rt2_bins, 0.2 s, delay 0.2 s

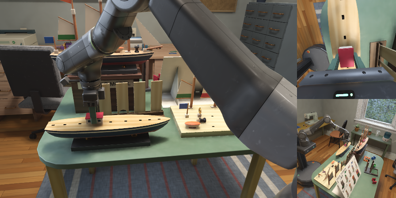R 598 366 119, 0 0 -100, 100 -6 0, 43. Base. Camera -97 303 524, 88 -18 -44, -19 -98 2

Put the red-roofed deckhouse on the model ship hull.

0 128 128 128 128 128 128 178 128 128 128
